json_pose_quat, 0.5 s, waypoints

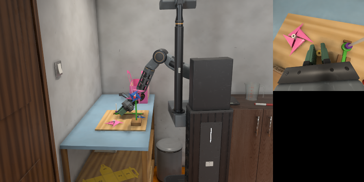R 168 550 51, -23 75 -62, 95 30 1, 17. Base. Camera -1595 467 700, 96 -2 -27, -3 -100 -3
{"arm": {"position": [0.168, 0.550, 0.051], "rotation": [0.352, -0.531, -0.725, -0.261], "gripper": 0.017}, "base": [0.000, 0.000, 0.000]}

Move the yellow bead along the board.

{"arm": {"position": [0.156, 0.523, 0.036], "rotation": [0.366, -0.487, -0.756, -0.241], "gripper": 0.032}}
